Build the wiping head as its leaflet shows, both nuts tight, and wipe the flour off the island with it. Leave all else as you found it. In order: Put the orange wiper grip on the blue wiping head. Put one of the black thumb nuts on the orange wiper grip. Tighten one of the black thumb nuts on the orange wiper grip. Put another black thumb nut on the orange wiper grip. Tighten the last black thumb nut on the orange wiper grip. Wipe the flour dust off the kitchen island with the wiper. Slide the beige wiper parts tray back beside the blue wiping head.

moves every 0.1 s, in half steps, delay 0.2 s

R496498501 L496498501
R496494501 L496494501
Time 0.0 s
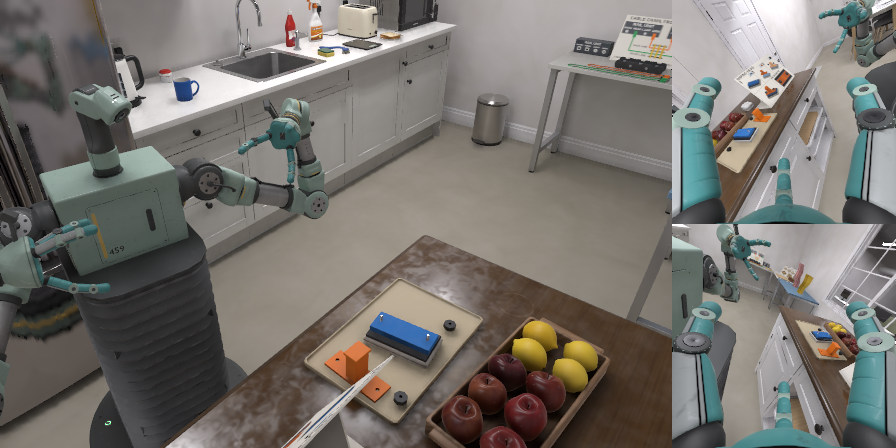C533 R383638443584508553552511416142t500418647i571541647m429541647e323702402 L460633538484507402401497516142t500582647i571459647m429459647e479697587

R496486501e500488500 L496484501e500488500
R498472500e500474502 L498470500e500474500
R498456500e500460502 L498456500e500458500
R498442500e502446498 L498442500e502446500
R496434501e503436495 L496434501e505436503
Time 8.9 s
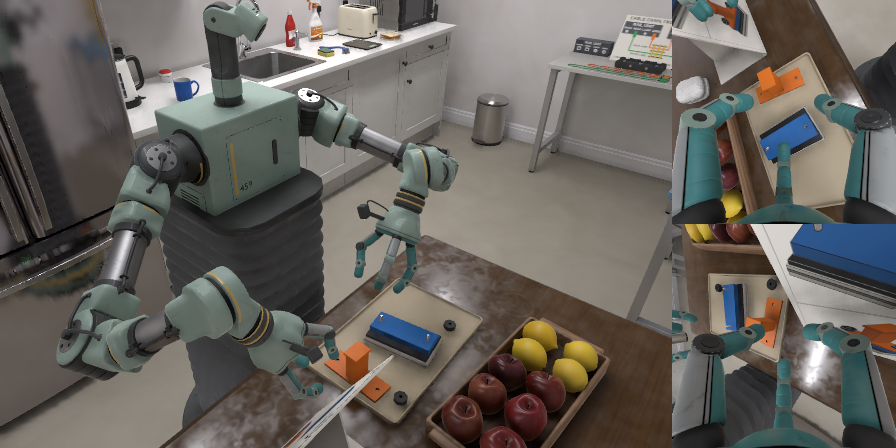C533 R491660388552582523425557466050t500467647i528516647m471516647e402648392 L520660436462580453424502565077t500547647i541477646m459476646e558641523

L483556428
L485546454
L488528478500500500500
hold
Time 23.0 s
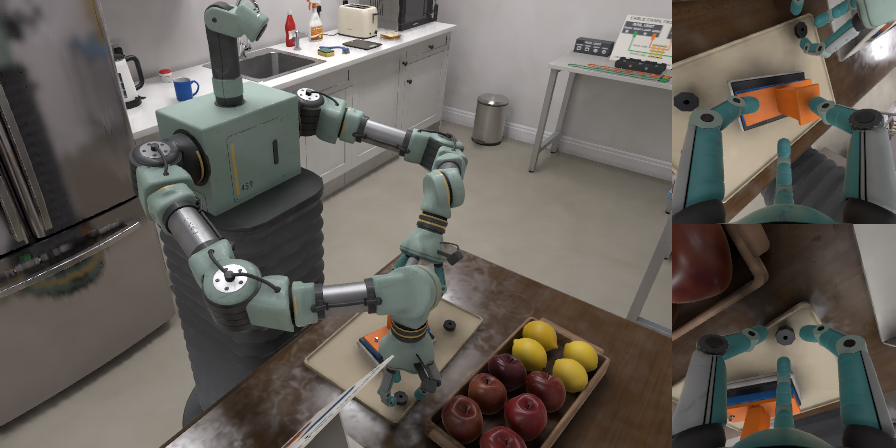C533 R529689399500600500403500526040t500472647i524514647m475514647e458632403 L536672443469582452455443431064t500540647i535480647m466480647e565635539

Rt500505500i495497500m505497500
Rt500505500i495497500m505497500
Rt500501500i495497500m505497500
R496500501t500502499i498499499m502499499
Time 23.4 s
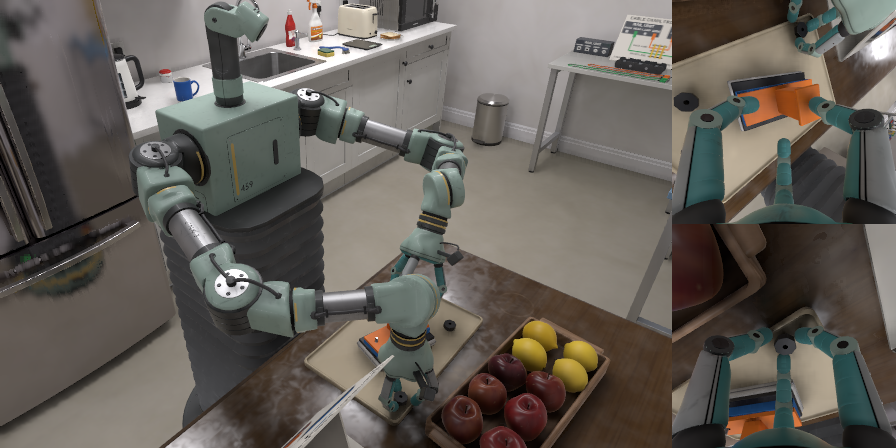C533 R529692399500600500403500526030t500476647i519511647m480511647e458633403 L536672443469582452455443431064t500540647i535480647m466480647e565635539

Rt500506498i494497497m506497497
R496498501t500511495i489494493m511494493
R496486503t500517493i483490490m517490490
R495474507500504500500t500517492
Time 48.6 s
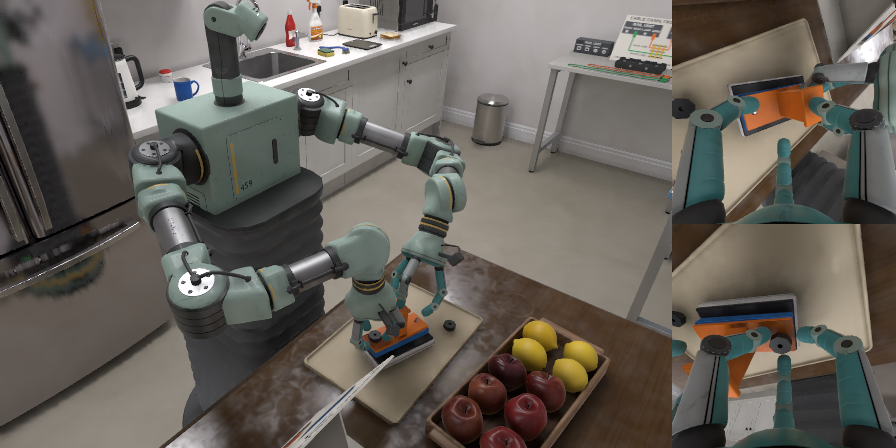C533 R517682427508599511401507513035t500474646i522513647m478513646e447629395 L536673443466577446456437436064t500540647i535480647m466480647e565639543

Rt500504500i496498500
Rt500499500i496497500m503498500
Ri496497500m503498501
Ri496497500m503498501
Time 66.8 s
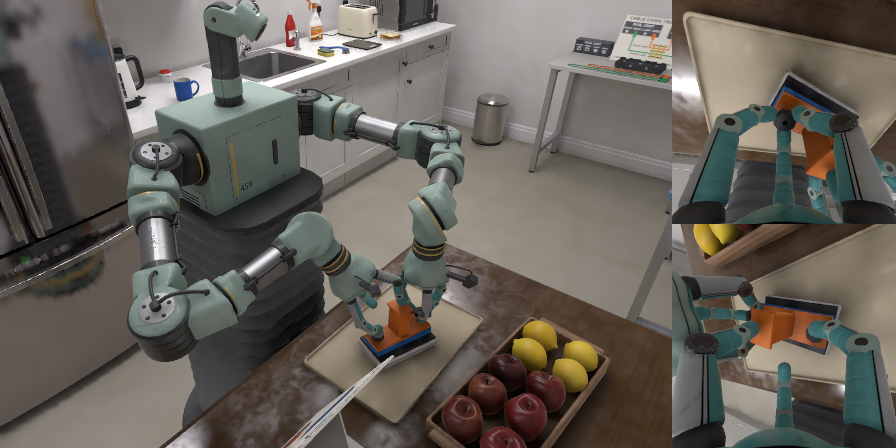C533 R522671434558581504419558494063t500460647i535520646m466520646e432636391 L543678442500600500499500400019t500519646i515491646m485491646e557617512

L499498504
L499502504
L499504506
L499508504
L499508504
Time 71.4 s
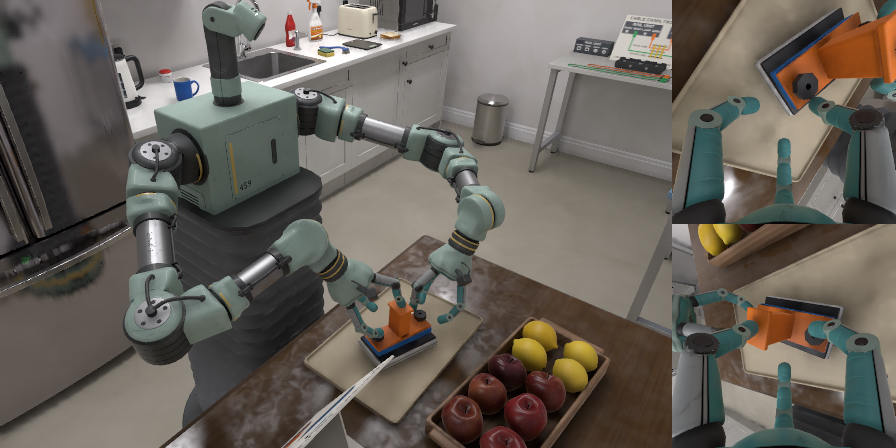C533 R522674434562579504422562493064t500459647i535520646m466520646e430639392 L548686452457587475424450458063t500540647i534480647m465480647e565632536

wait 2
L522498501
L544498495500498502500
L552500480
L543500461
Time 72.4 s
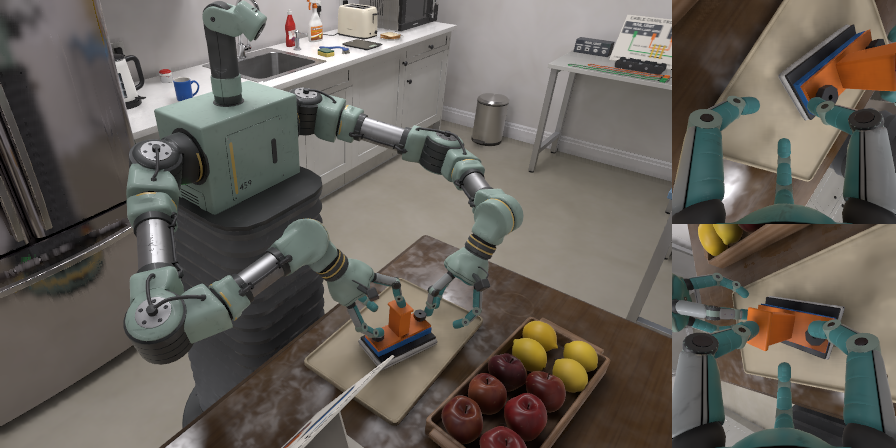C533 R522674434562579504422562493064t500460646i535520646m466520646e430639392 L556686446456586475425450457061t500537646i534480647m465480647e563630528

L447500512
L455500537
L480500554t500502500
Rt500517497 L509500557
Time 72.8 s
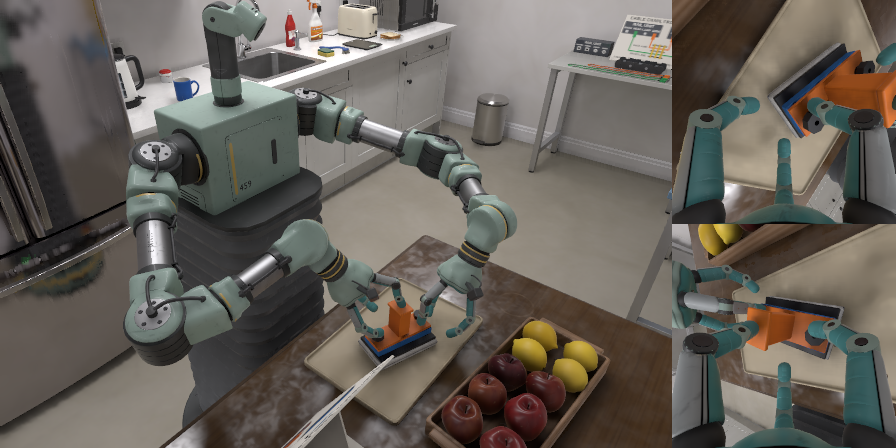C533 R522674434562579505422562493064t500459647i535520646m466520646e430639392 L550686443456587475425450457063t500540647i534480647m465480647e562631527

L537498541t500499500
L554498520t500497499
L555498491t500495499
Rt500518497 L549498464t500494499
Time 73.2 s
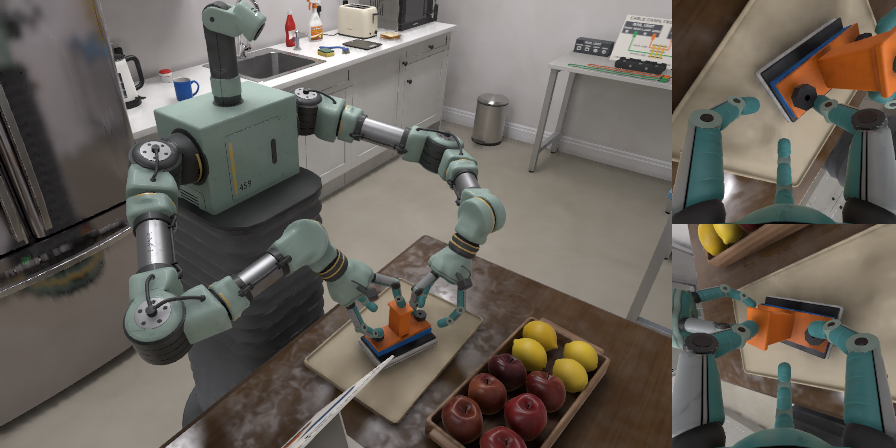C533 R522674434562579504422562493064t500459647i535520646m466520646e430639392 L549686451456586475425450457067t500545647i534480647m465480647e565631535

L526498443t500494499
L492502436
L461500457t500501500
L444498480
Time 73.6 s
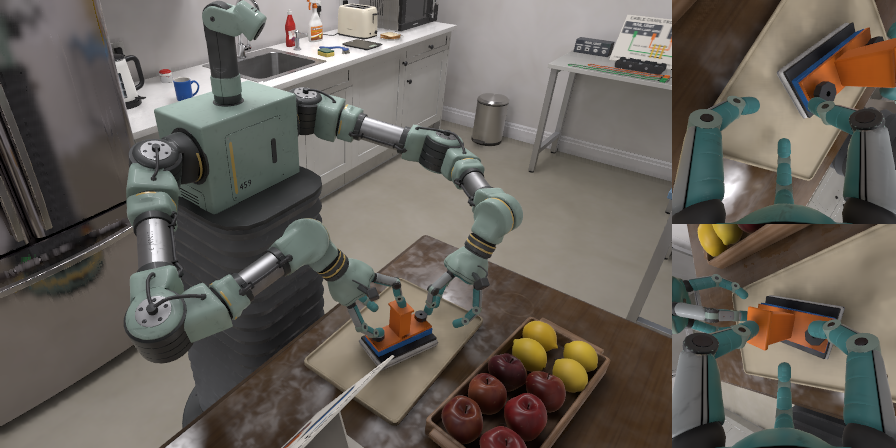C533 R522674434561579504421562493064t500460647i535520646m466520646e430639392 L556686448456586475425449458062t500538646i534480647m465480647e563630530

L443498513t500506502
L451498536t500508502e510518539
Rt500518497 L474498557t500506502
L507498560t500502500
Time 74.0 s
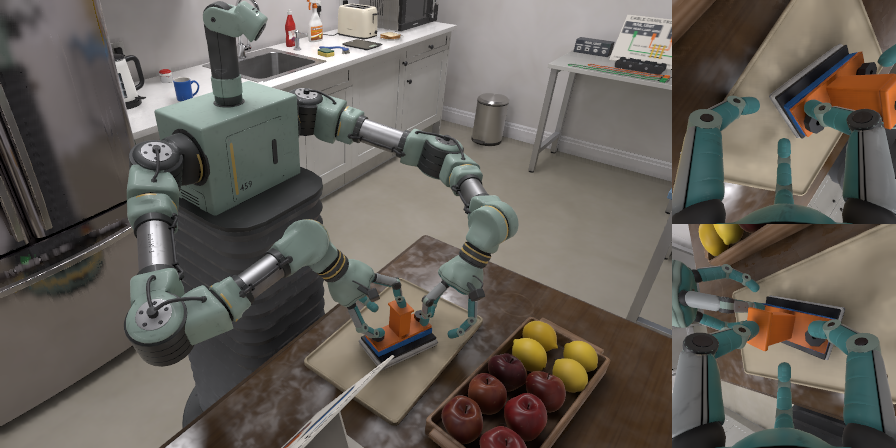C533 R522674434562578505422562493064t500460647i535520646m466520646e430639392 L549686443456586475425450456063t500540647i534480647m465480647e563631528

L535498543t500499500
L552500520
Rt500519497 L551500490t500496499
L545500463t500496499
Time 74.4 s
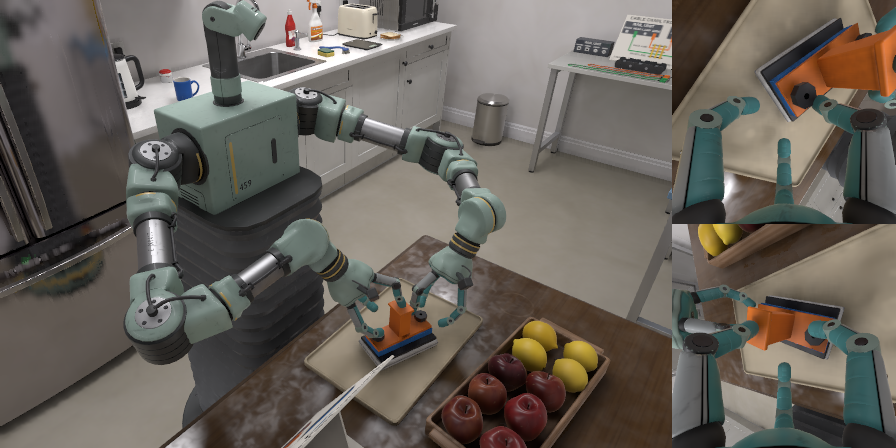C533 R522674434562579504422562493064t500459647i535520646m466520646e430639392 L549686451456586475425450457066t500544647i534480647m465480647e565632535

L524498444t500495499
L492502436
Rt500519496 L463500455
L444498478t500505501
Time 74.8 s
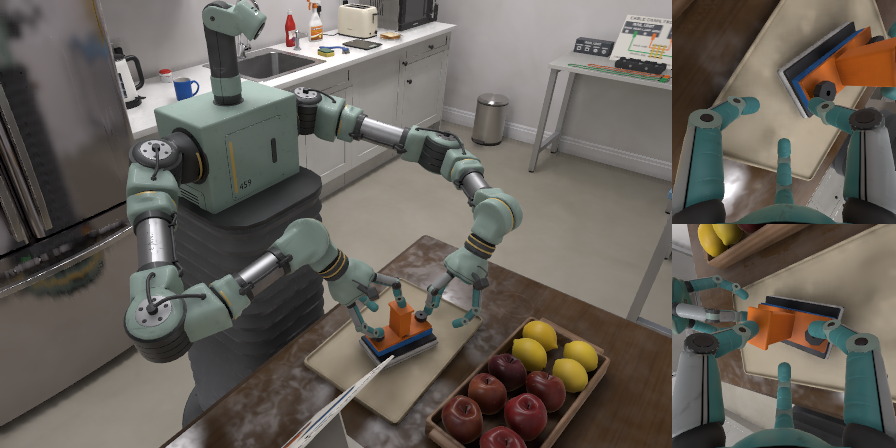C533 R523674434562579504422562493063t500460647i535520646m466520646e430639392 L556686447456586475425449458061t500536646i534480647m465480647e563630528

L441498509t500507502
L449498536t500508502
L472500555t500506501
L507498558
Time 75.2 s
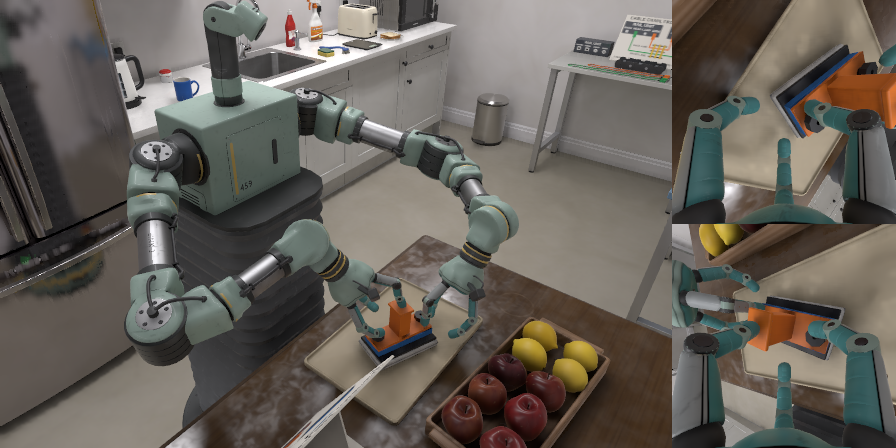C533 R523674434562578505422562493063t500460647i535520646m466520646e430639392 L549686443456587475425450456063t500540647i534480647m465480647e563631528

L535498541
L550500521t500498500
L551500490
L545498465t500495499
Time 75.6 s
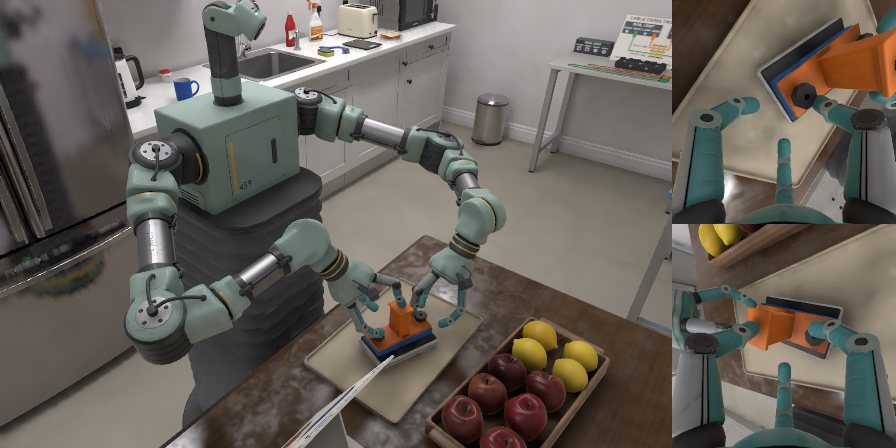C533 R522674434562579504422562493063t500460647i535520646m466520646e430639392 L550686451456586475425450457067t500545647i534480647m465480647e565631535

L526498443t500494499
L498498436t500496499
L460500454
L442498477t500504501
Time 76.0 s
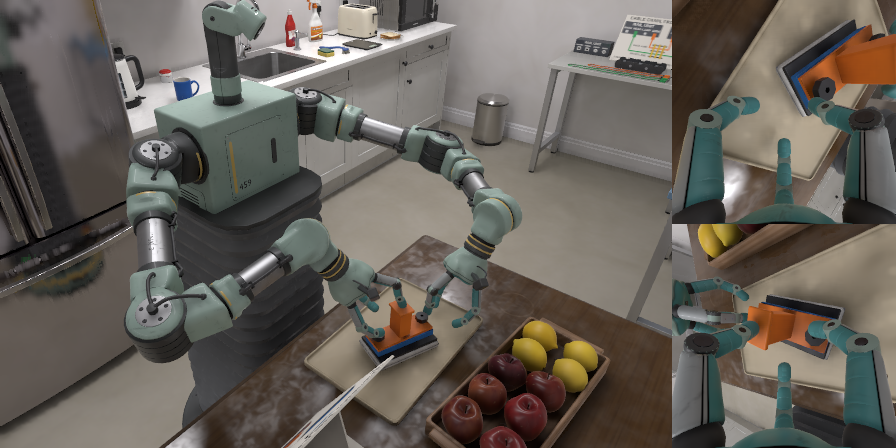C533 R523674434562579504422562494063t500460647i535520646m466520646e430639392 L556686447456586475425449458061t500537646i534480647m465480647e563630528

L437498510t500508502
Rt500518497 L443500537t500511503
Rt500517497 L464500558t500512503
L496500563t500504500
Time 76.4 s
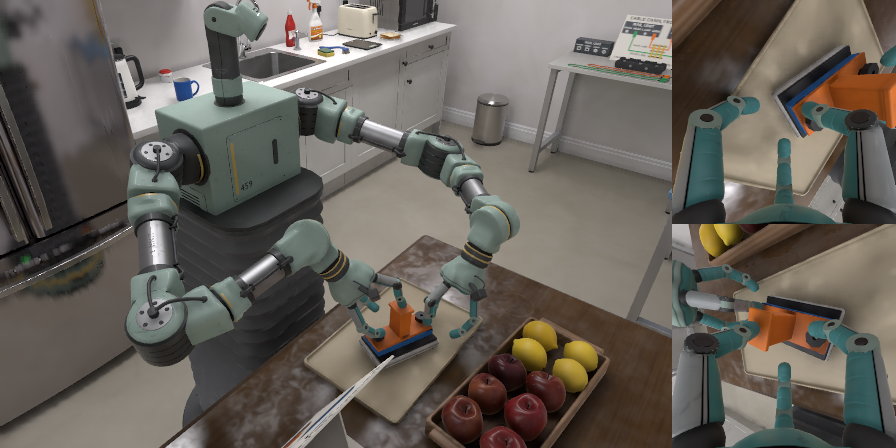C533 R523674434562578505422562493063t500461646i535520646m466520646e430639392 L550686442457587474425450456060t500536646i534480647m465480647e563631528

L511498545
L510500523t500499500
Lt500497500
Lt500496500
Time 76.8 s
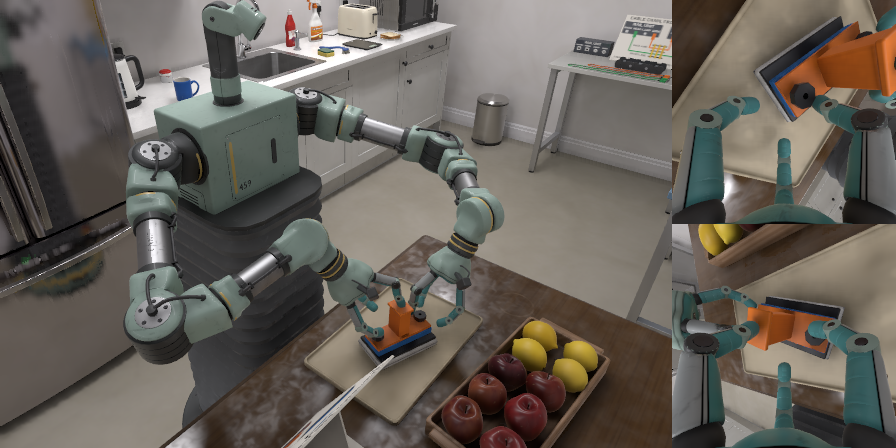C533 R522674435562579504422562493063t500460647i535520646m466520646e430639392 L548686452457587475425450457066t500544647i534480647m465480647e565632536

hold
hold
Rt500517497 L524500500
L544500495500502498500
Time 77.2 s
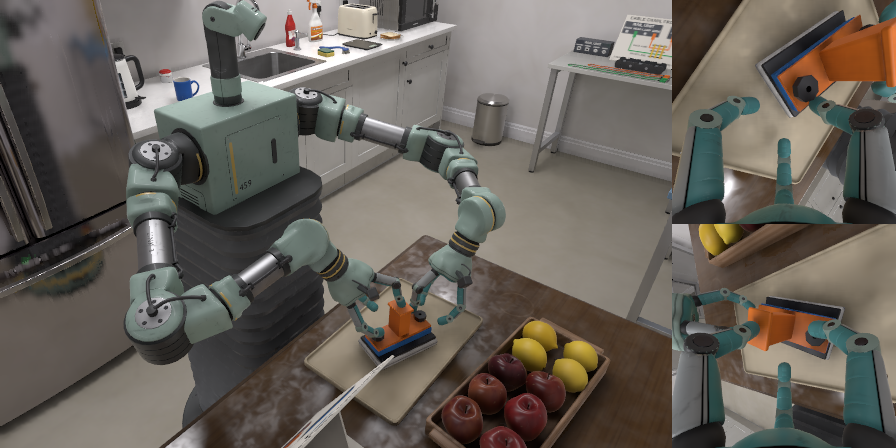C533 R522674434562579504422562493063t500460647i535520646m466520646e430639392 L548686452456586475425450457064t500540647i534480647m465480647e565632536

L553500480
L544498461
L519498442
L487500441t500501500
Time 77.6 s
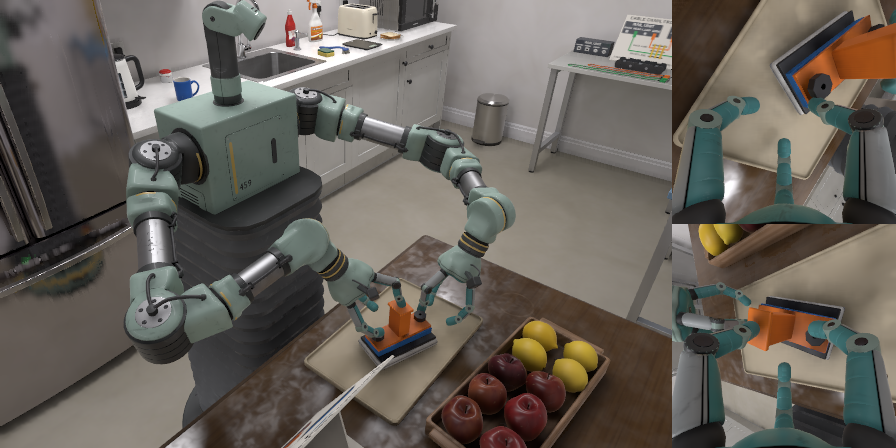C533 R522674435562579504422562493063t500461646i535520646m466520646e430639392 L555686450457587475424450458063t500539647i534480647m465480647e564630532

L461500459
L447498482t500503500
L447498512t500503500
L457500535t500504500
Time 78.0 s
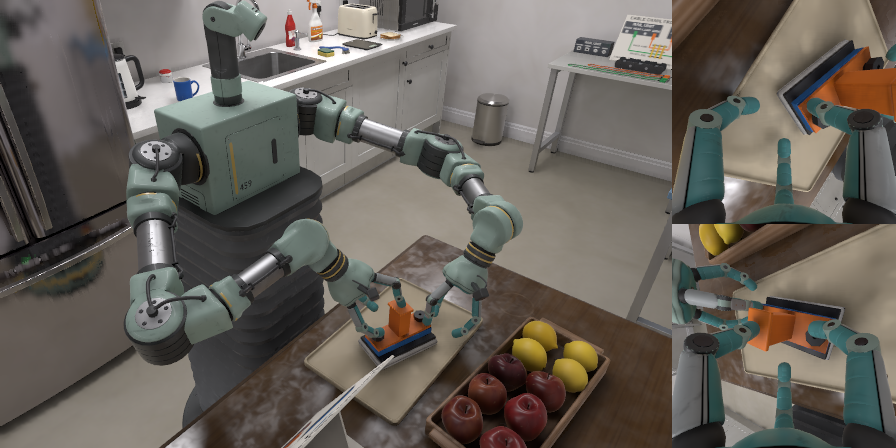C533 R522674434562579505422562493063t500460646i535520646m466520646e430639392 L552686442457587475424450457062t500538646i534480647m465480647e562630526

L480500554
L509500557e514514552
Rt500517497 L535500543t500498500e509506535
L552500522t500496500
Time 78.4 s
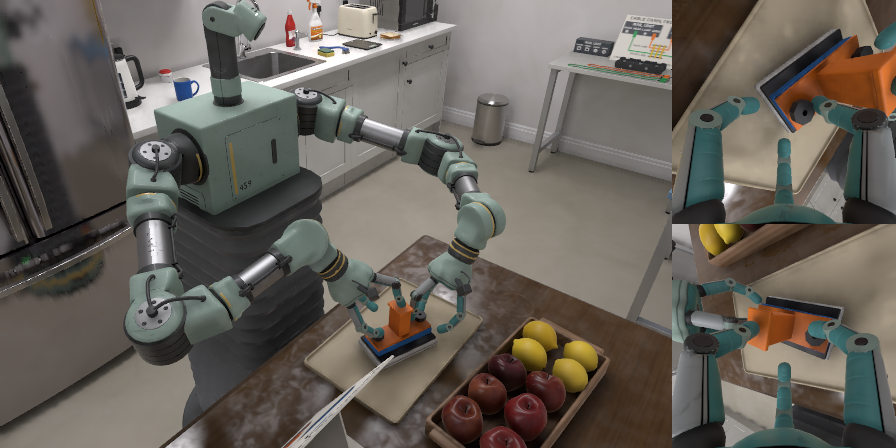C533 R522674434562579504422562493063t500460647i535520646m466520646e430639392 L547686449457587475424451458066t500544647i534480647m465480647e564632533

L555500491t500494500
L549498464
L526498443t500493499
L496502436t500497500
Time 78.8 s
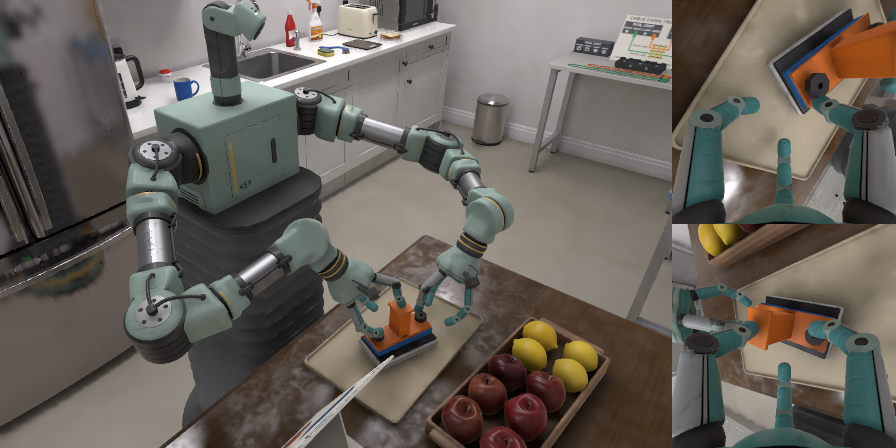C533 R522674434561579504421562493064t500460647i535520646m466520646e430639392 L554686451456586476424450459063t500540647i534480647m465480647e564631533

L463502455t500501500
L444498480
L441498511t500507502
L451498536t500509502
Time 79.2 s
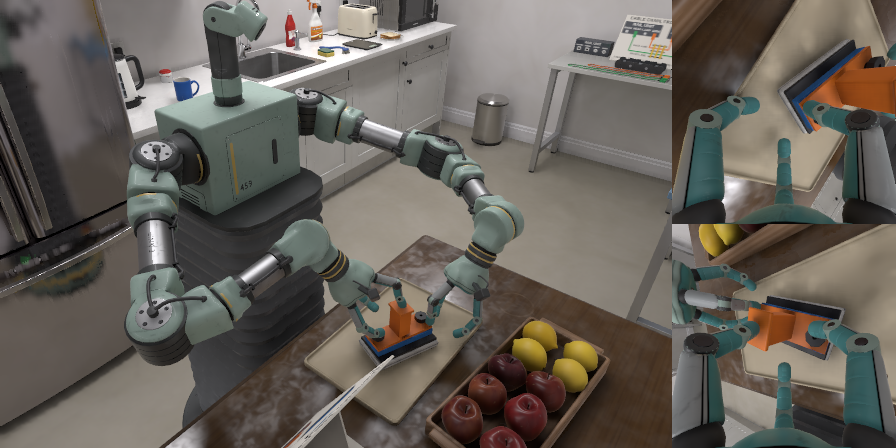C533 R523674434562578505422562493063t500460647i535520646m466520646e430639392 L553687442457587475424450457059t500533645i534480647m465480647e562631526

L476500554t500508501
L507498556500500500500
L516500538
L513500518t500498500
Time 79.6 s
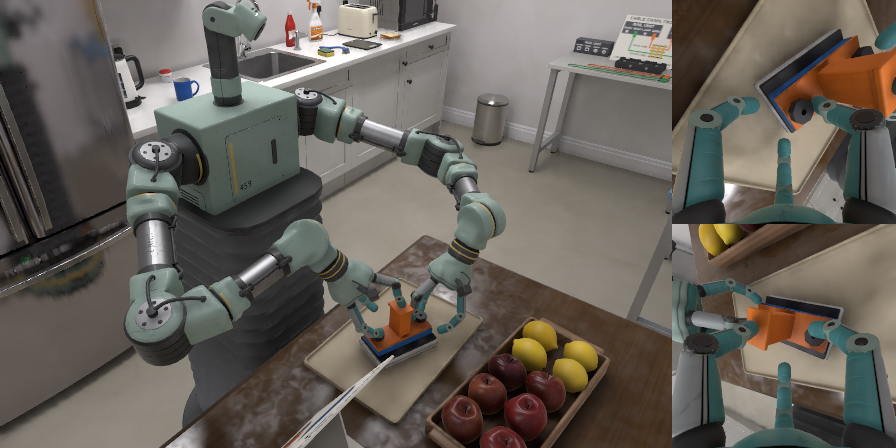C533 R522674434562579504422562493064t500459647i535520646m466520646e430639392 L547686448457587475424451457066t500544647i534480647m465480647e564632533

Lt500497500
Lt500496499
Lt500495499
Rt500518496 Lt500494499
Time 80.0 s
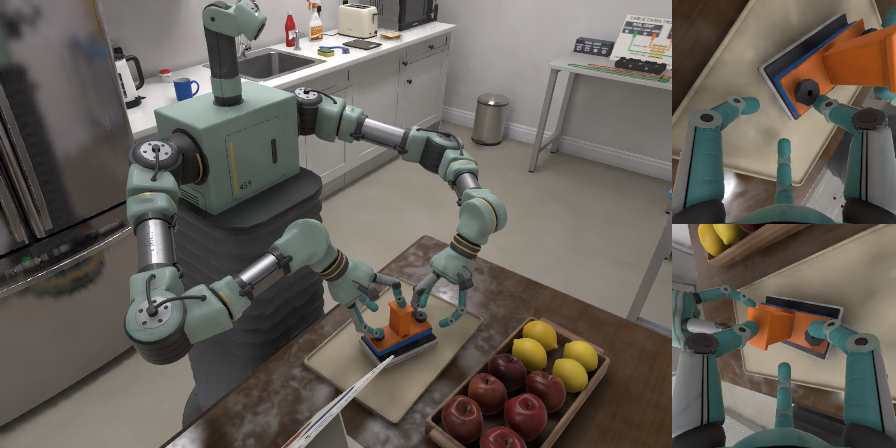C533 R522674434562579504422562493064t500460647i535520646m466520646e430639392 L549687451457587475424450457066t500545647i534480647m465480647e565632535

Lt500494499
L506500501t500494499
L510500502
L514500502t500495499
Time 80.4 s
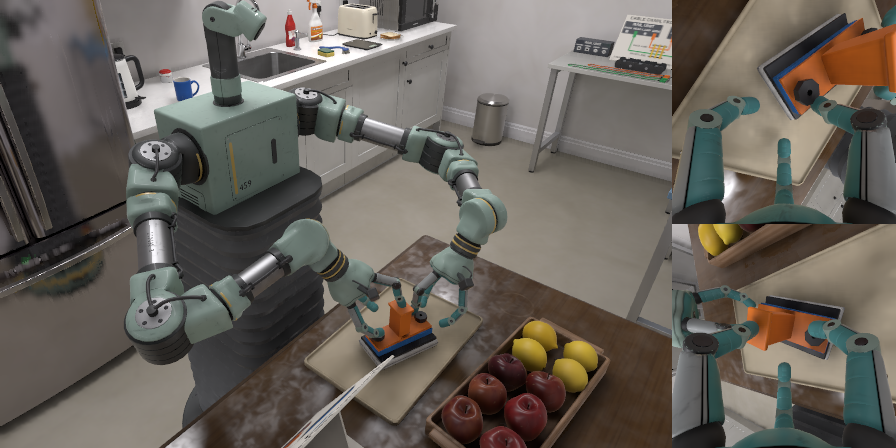C533 R522674434562579504422562493064t500460647i535520646m466520646e430639392 L549687451457587476424450457065t500542647i534480647m465480647e565632535

L518500501
L518500501
L518500499
Rt500518497 L517498495t500498500
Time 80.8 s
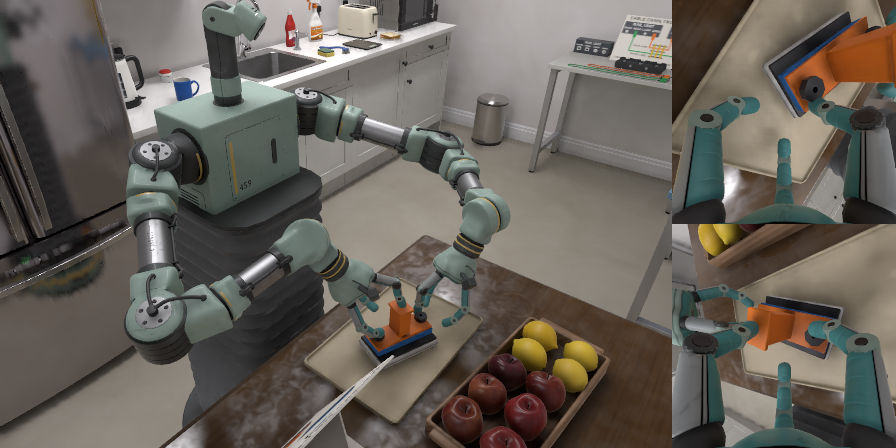C533 R522674434562579504422562493064t500460646i535520646m466520646e430639392 L551687452457587476424450458062t500538646i534480647m465480647e565632535

L515498492
L513498490t500501501
L512498488
L510498486t500503501
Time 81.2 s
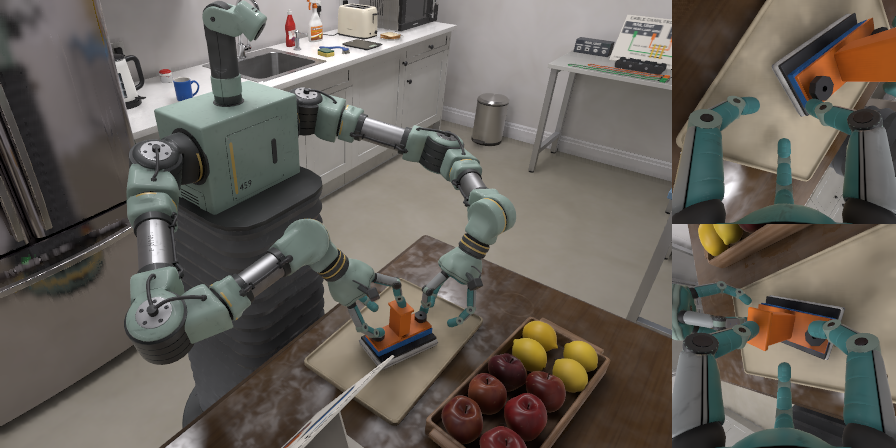C533 R522674434562579504422562493064t500460646i535520646m466520646e430639392 L554687451457587476424450457061t500536646i534480647m465480647e564631534

L508498487t500503501
L504498487t500504501
L502498486
L500498484t500504501
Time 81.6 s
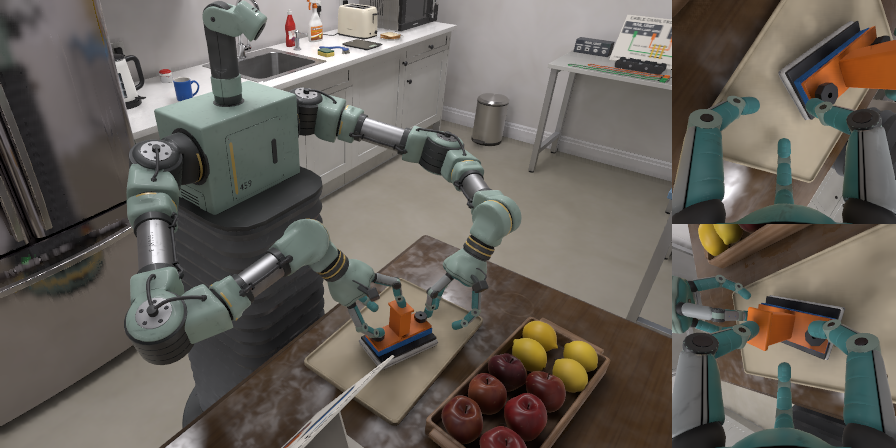C533 R522674434562579504422562493064t500460646i535520646m466520646e430639392 L556687449457587475425450457062t500537647i534480647m465480647e564631531

L497498482t500505501
L495500483
L492500485t500506500
L489500483t500507500
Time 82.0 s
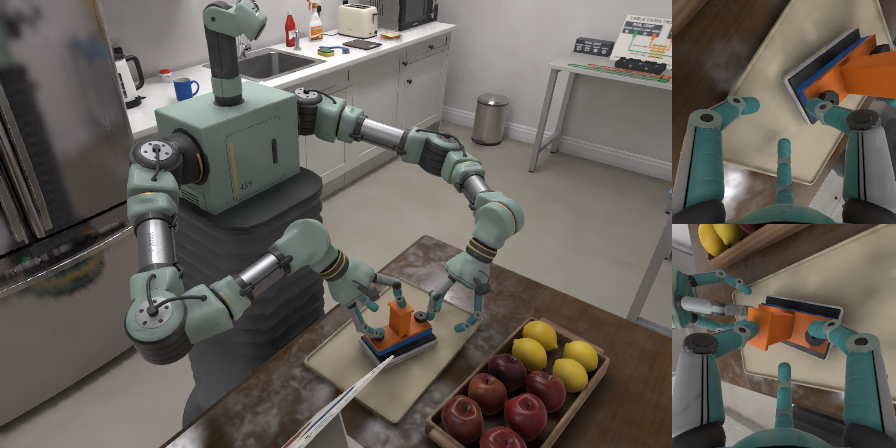C533 R522674434562579504422562493064t500460646i535520646m466520646e430639392 L556687447457587475425450457061t500537647i534480647m465480647e563630529

L486500486
L484498486t500508501
L482498491t500508501
Rt500518498 L481498493
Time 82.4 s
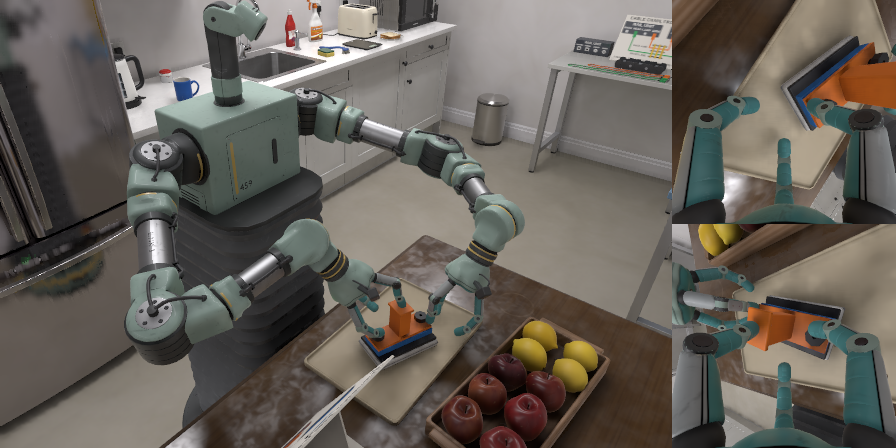C533 R522674434562579504422562493064t500460646i535520646m466520646e430639392 L555687444457587475425450457062t500538646i534480647m465480647e562630527

L479498495t500507501
L477498497500502502500
L478498499
Rt500518497 L478500503t500503501
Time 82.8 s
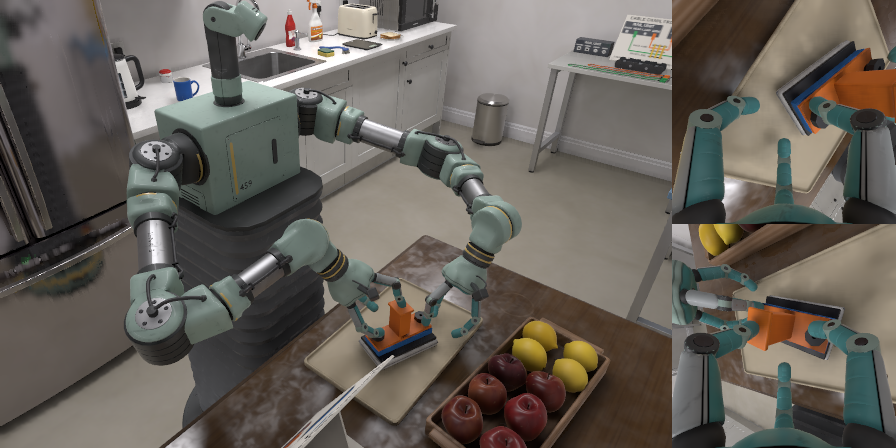C533 R522674434562579504422562493064t500460647i535520646m466520646e430639392 L553687443457587475425450457065t500542647i534480647m465480647e562631526

L481500505
L483500509t500498500
L487500510t500497500
Rt500518496 L489498510t500496499
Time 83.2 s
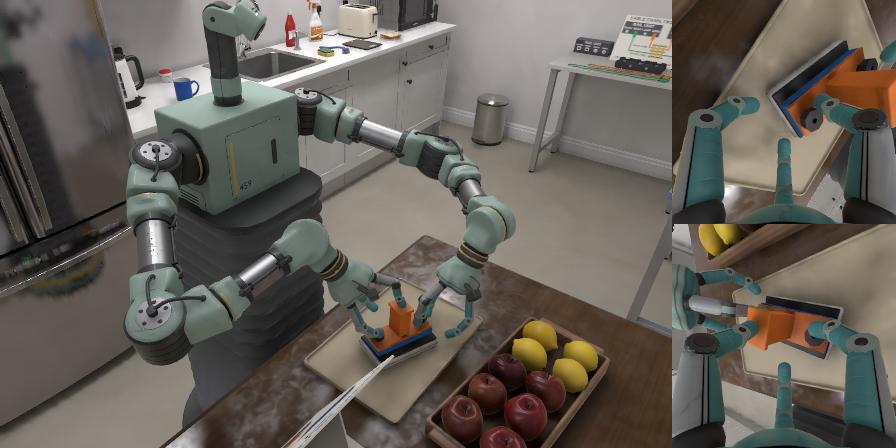C533 R522674434562579504422562493064t500459647i535520646m466520646e430639392 L550687443456587476425450457067t500546648i534480647m465480647e562631527

L492498511t500496499
L492498513t500495499
L495500517t500495499
L495500519t500494499
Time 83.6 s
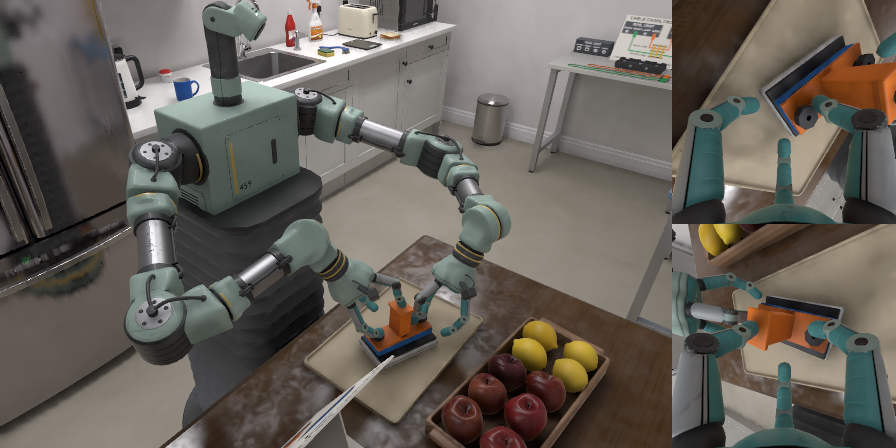C533 R522674434562579504422562493064t500460647i535520646m466520646e430639392 L548687445456587476425450457066t500544647i534480647m465480647e563632528

L499500518
L501500518t500493499
L505500519
Rt500519496 L509498517t500493499
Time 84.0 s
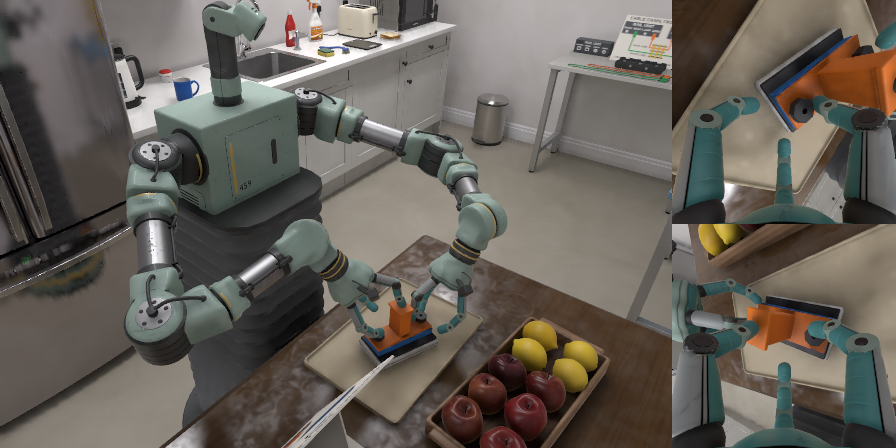C533 R522674434562579504422562493064t500459647i535520646m466520646e430639392 L547687447456587476425450457065t500543647i534480647m465480647e563632531

L510498515t500493499
L512498514
L516498514t500492499
L518498511
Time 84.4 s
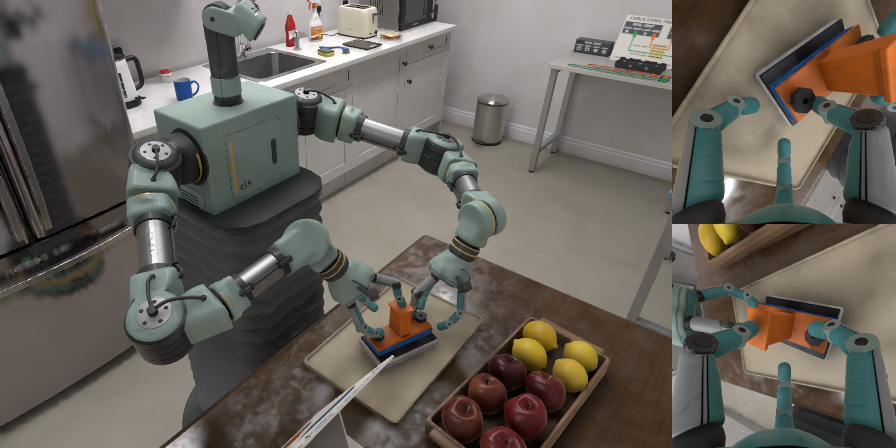C533 R522674434562579504422562493064t500459647i535520646m466520646e430639392 L548687449456587476425450458064t500542647i534480647m465480647e564632533

L522498509
L521498505
L518498501t500497499
L518498499t500498499
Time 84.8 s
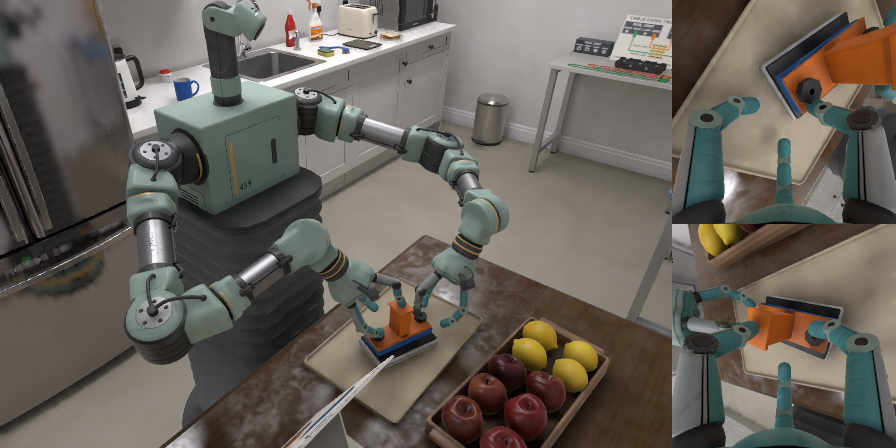C533 R523674434562579504422562493063t500460647i535520646m466520646e430639392 L550687451456587476425450458061t500536646i534480647m465480647e565632534

L516498498t500501500
L517498495t500501500
L519496491t500501500
Rt500518497 L520496487
